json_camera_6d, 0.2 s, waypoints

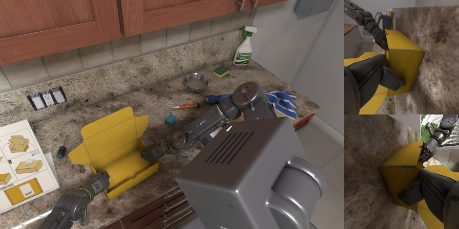R -103 177 979, -41 13 90, -80 42 -42, 3, tips 8 33 102, 14 48 104, 3 49 104, -11 49 102, -23 49 92. L -284 268 877, -36 9 93, -83 43 -36, 4, tips 9 -31 103, 18 -48 104, 3 -49 104, -11 -54 101, -23 -50 92. Base. Camera 868, 4 -69 -73
{"right": {"position": [-0.103, 0.177, 0.979], "rotation": [0.435, 0.898, 0.068, -0.803, 0.421, -0.422], "gripper": 0.003, "thumb": [0.008, 0.033, 0.102], "index": [0.014, 0.048, 0.104], "middle": [0.003, 0.049, 0.104], "ring": [-0.011, 0.049, 0.102], "little": [-0.023, 0.049, 0.092]}, "left": {"position": [-0.284, 0.268, 0.877], "rotation": [0.436, 0.897, 0.075, -0.827, 0.432, -0.360], "gripper": 0.004, "thumb": [0.009, -0.031, 0.103], "index": [0.018, -0.048, 0.104], "middle": [0.003, -0.049, 0.104], "ring": [-0.011, -0.054, 0.101], "little": [-0.023, -0.050, 0.092]}, "base": [0.000, 0.000, 0.000]}

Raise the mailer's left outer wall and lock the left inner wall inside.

{"right": {"position": [-0.105, 0.180, 0.985], "rotation": [0.441, 0.895, 0.063, -0.797, 0.423, -0.431], "gripper": 0.001, "thumb": [0.018, 0.064, 0.083], "index": [0.017, 0.032, 0.096], "middle": [0.003, 0.041, 0.101], "ring": [-0.009, 0.044, 0.100], "little": [-0.022, 0.047, 0.091]}, "left": {"position": [-0.284, 0.279, 0.889], "rotation": [0.438, 0.896, 0.066, -0.825, 0.430, -0.365], "gripper": 0.001, "thumb": [0.015, -0.057, 0.090], "index": [0.017, -0.035, 0.098], "middle": [0.003, -0.045, 0.102], "ring": [-0.011, -0.052, 0.101], "little": [-0.023, -0.049, 0.092]}, "base": [0.000, 0.001, 0.000]}
